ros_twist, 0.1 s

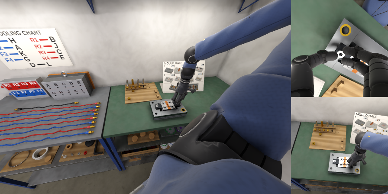R 339 -646 84, 0 0 -100, 7 100 0, 10, tips 0 -16 157, 15 17 159, -15 16 159. Base. Head -44 40. Camera 113 -68 609, 55 -52 -65, -69 -72 0

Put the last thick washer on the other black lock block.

twist: {linear: {x: 0.018, y: -0.002, z: -0.027}, angular: {x: 0.08, y: -0.04, z: 0.00}}
gripper: {position: 0.000}
thumb: {thumb_x: 0.000, thumb_y: 0.000, thumb_z: 0.000}
index: {index_x: 0.000, index_y: 0.000, index_z: 0.000}
middle: {middle_x: 0.000, middle_y: 0.000, middle_z: 0.000}
cmd_vel: {linear: {x: 0.000, y: 0.000}, angular: {z: 0.00}}
head: {pan: 0.00, tilt: 0.00}
